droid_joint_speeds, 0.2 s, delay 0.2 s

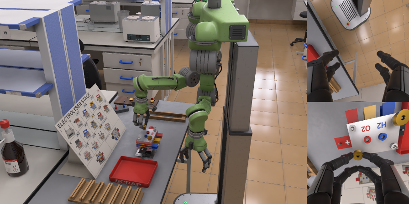R joints -37 -28 74 59 43 -129 14, 393 18 122, 6 -2 -100, 36 93 0, 18, tips 19 -16 146, 18 18 146, -18 5 142, -18 -6 142. L joints 78 -62 50 121 54 -140 -58, 113 347 131, 0 0 -100, -83 56 0, 93, tips 18 54 147, 18 -54 147, -18 -55 146, -18 55 147. Torso joints 832. Base. Camera 180 1517 1076, 8 -88 -48, -100 -8 -4

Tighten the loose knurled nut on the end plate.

[0.00, -0.11, 0.26, -0.25, 0.05, -0.05, 2.13, 0.97, 0.000, 0.000, 0.000, 0.000, 0.000, 0.000, 0.000, 0.000, 0.000, 0.000, 0.000, 0.000, 0.00, 0.00, 0.00, 0.00, 0.00, 0.00, 0.00, 0.26, 0.000, 0.000, 0.000, 0.000, 0.000, 0.000, 0.000, 0.000, 0.000, 0.000, 0.000, 0.000, -0.001, 0.000, 0.000, 0.00]
